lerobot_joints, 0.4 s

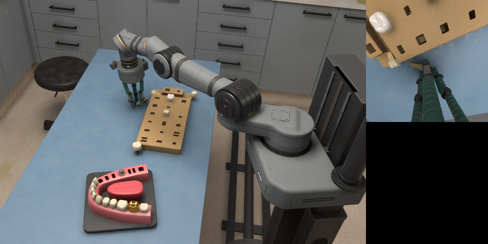R joints 20 33 85 20 -35 90 99, 485 -497 870, -12 -8 -99, -6 100 -7, 27. Torso joints 822. Base. Camera 505 818 1869, -13 -76 -64, -99 12 5
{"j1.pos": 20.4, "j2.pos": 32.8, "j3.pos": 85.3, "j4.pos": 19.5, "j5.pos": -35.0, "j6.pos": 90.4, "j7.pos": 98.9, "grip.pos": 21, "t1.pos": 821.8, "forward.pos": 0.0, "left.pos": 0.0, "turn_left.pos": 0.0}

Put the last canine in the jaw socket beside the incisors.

{"j1.pos": 19.2, "j2.pos": 34.4, "j3.pos": 84.0, "j4.pos": 20.2, "j5.pos": -35.2, "j6.pos": 91.0, "j7.pos": 98.1, "grip.pos": 18, "t1.pos": 821.8, "forward.pos": 0.0, "left.pos": 0.0, "turn_left.pos": 0.0}
